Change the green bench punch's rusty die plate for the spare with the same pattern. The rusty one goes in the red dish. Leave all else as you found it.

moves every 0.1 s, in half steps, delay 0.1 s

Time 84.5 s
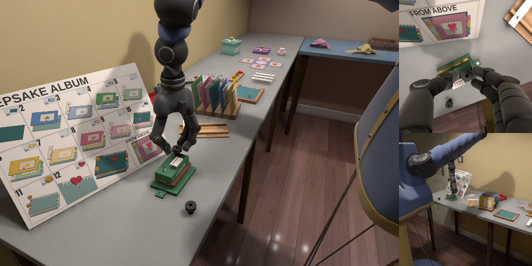C533 R483604396500600500586500552027t500475676i515524678m485524678e526459476

R500500500502598499500e498530517
R500498500501598502500
R502498499501600502500e501528518
R504498498500602500500
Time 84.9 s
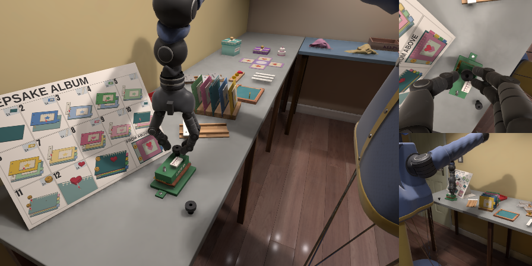C533 R483604396500600500598500482027t500475676i515524678m485524678e526464479

R502498499500600500500e500530516
R502498499502598499500
R502498499502594499500e499522510
R501498497500594500500e501508506
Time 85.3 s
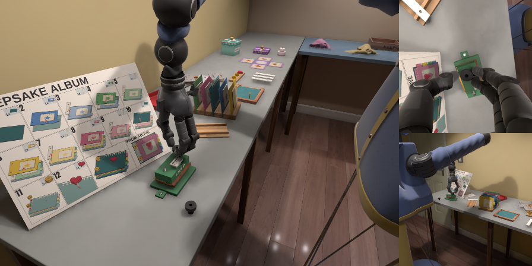C533 R483604397500600500563500422027t500475676i515524678m485524678e526470483

R504498498501596502500
R504498498501598502500e500518509
R504498498500598500500
R503498496500600500500
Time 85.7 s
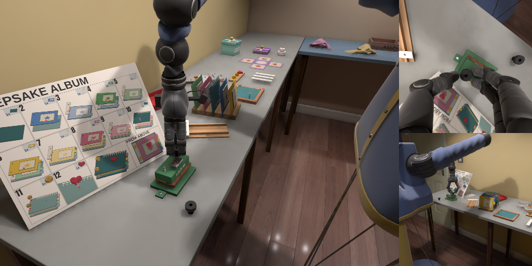C533 R483604397499600500498500400027t500475676i515524678m485524678e526472484

R503498496500600500500e500528512
R503498496502600499500
R504498495500598500500e500524509
R504500495500600500500
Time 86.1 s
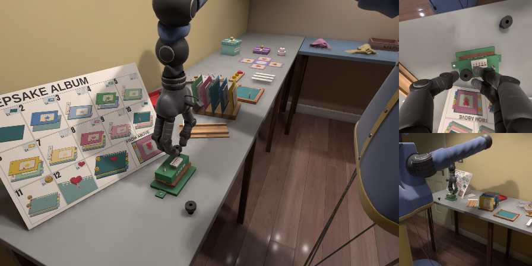C533 R484604396500600500433500426027t500475676i515524678m485524678e526477486

R503500496500600500500t500502500i500499500m500498500e500524509
R500502496500588500500t500505500i500496500m500495500e499492494
R500502496503576501500e497482490
R502498495503548501500t500501500i500496500m500496500
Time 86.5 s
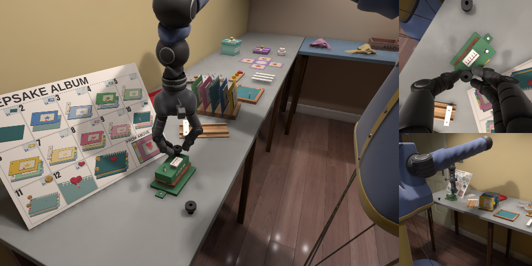C533 R484605396500600500401500484022t500477677i515522678m485521678e526480487

R501498497500520500500t500503499i500499500m500498499
Rt500511496i500494498m500491497
Rt500515494i500491496m500488495
R501498497500498500500t500511496i500494498m500492497e501494497
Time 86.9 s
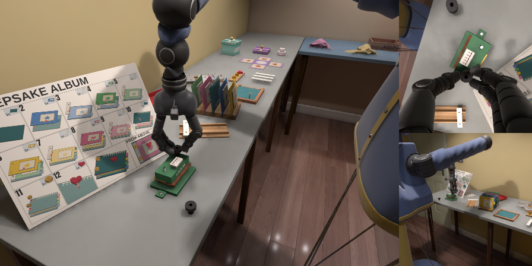C533 R484605396500600500400500500016t500480676i515518677m485519678e526479486

R501498497500476500500t500511496m500491497
R501496497500450500500t500513495i500494498m500490497
R500496500500424500500m500489496
R499496498500410500500t500515494i500492497m500488496e502478495
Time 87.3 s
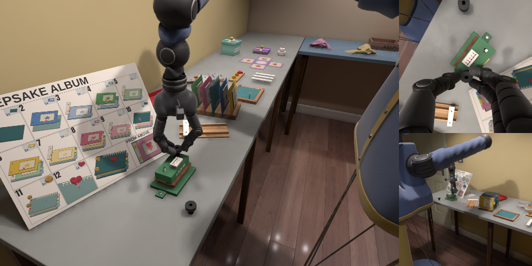C533 R484605396500600500402500483015t500480676i515517676m485519677e526477486

R499496498500400500500t500516493i500491497m500487495
R497496499500398500500t500517493i500491497m500487495e501474490
R497496499500400500500
R497496499500400500500m500488496e502472487
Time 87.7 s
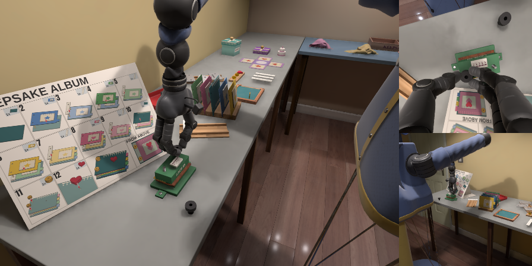C533 R484605397500600500441500419014t500480676i515516676m485518677e526472484

R496496497500400500500t500516494
R496496497500398500500i500492497
R495496496500400500500t500515494e500476488
R497496495500400500500m500489496
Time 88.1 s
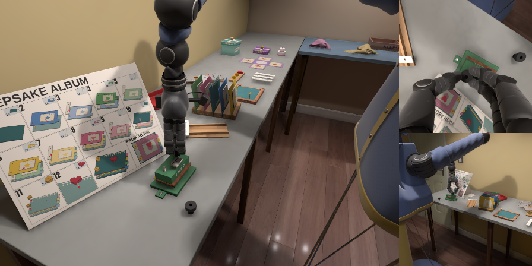C533 R484605397500600500510500400014t500480676i515517676m485518677e526467481

R497496495500400500500t500514494i500493497e500472484
R497496495500400500500t500513495i500493498
R497496495500398500500m500490497e501472481
R499496494500398500500
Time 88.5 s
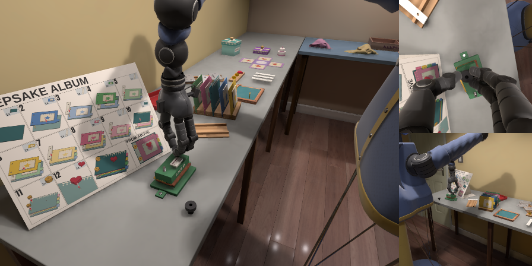C533 R483605397500600500566500425014t500481676i515517677m485518677e526461478

R499496494500400500500e501474481
R499496494500398500500
R501496493499398498500t500511496i500493497e499472478
R501496493499396498500t500510496m500490496
